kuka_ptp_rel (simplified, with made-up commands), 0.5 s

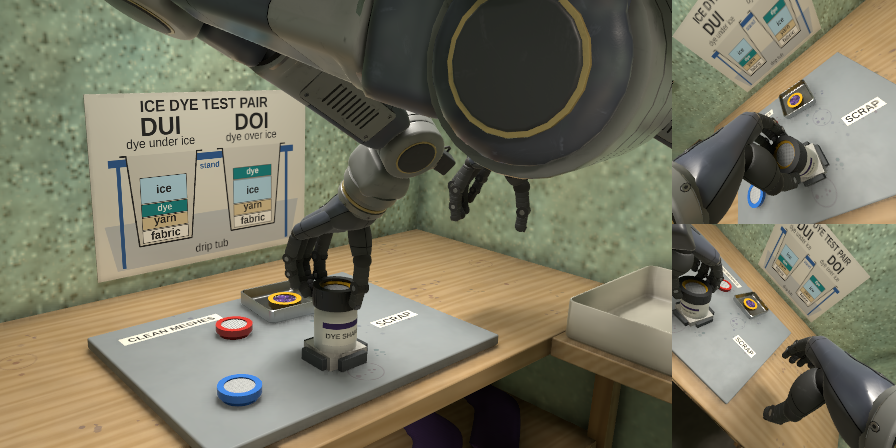R joints 72 58 -73 119 55 -83 19, 447 -243 177, 0 1 -100, 97 26 0, 80, tips 15 -1 124, 21 94 125, 4 94 125, -13 95 122, -27 95 107. L joints 10 101 -117 100 57 -66 106, 485 8 110, -1 0 -100, -100 -5 0, 52, tips 15 -13 124, 22 -81 125, 4 -80 126, -12 -73 122, -28 -76 109. Torso joints 616. Base. Camera -96 501 398, 74 -62 -26, -64 -77 2

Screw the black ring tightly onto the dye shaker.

R: PTP_REL {A1 0.07, A2 -0.03, A3 -0.02, A4 0.08, A5 -0.01, A6 -0.01, A7 0.00}
L: PTP_REL {A1 9.20, A2 6.05, A3 -7.14, A4 -1.04, A5 11.76, A6 38.48, A7 -47.60}
L: GRIP(37.0)
